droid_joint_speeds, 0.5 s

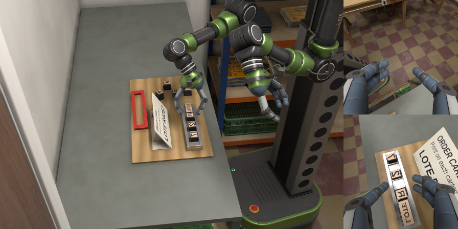R joints -21 11 77 47 -98 34, 490 79 99, 23 48 -84, 92 -38 3, 50, tips 0 -34 145, 12 33 147, -12 33 147. L joints 6 -5 132 127 106 1, 319 391 321, -49 39 -78, 67 74 -5, 50, tips 0 34 145, 12 -33 147, -12 -32 147. Torso joints 837. Base. Camera 864 1147 1116, -20 -71 -68, -96 29 -2

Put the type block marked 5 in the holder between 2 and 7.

[0.18, -0.37, 0.38, 0.08, 0.44, 0.28, 0.60, 0.000, 0.000, 0.000, 0.000, 0.000, 0.000, 0.000, 0.000, 0.000, 0.00, 0.00, 0.00, 0.00, 0.00, 0.00, 0.61, 0.000, 0.000, 0.000, 0.000, 0.000, 0.000, 0.000, 0.000, 0.000, 0.000, 0.000, 0.000, 0.000]
